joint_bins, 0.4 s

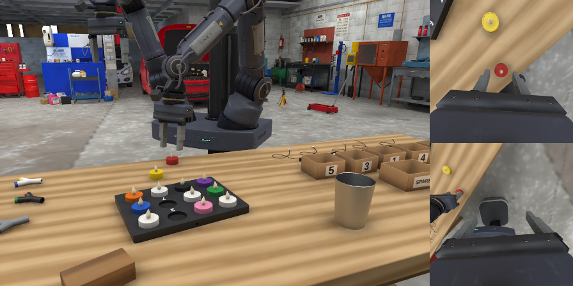R joints -23 14 1 84 -19 90 25, 422 -151 301, 0 0 -100, 0 -100 0, 110. L joints -18 35 2 108 -34 42 40, 453 87 59, 14 -1 -99, -8 -100 0, 50. Torso joints 506. Camera 1188 584 318, -87 -42 -28, -43 90 0

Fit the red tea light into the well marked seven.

128 128 128 128 128 128 128 255 127 139 122 131 122 114 134 115 128
